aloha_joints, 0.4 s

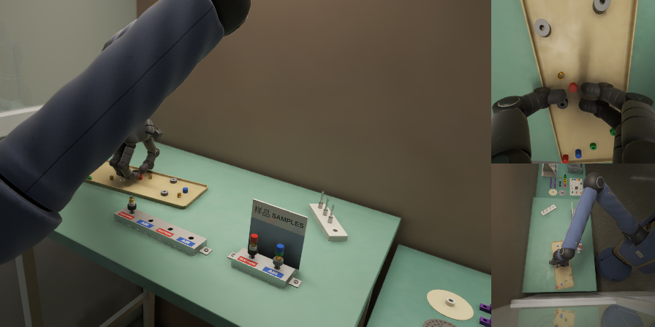R joints -25 136 17 107 -61 33 1, 688 -513 16, 1 0 -100, -68 73 0, 21, tips 0 -23 158, 15 21 160, -15 20 160. Torso joints 433. Base. Camera -394 -479 501, 88 -30 -37, -28 -95 9
[-0.437, 2.369, 0.293, 1.869, -1.059, 0.577, 0.009, 0.14, 0.000, -0.023, 0.158, 0.015, 0.021, 0.160, -0.015, 0.020, 0.160, 0.433, 0.000, 0.000, 0.000]

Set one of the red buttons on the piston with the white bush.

[-0.444, 2.366, 0.293, 1.872, -1.054, 0.569, 0.013, 0.14, 0.000, -0.023, 0.158, 0.015, 0.021, 0.160, -0.015, 0.021, 0.160, 0.433, 0.000, 0.000, 0.000]
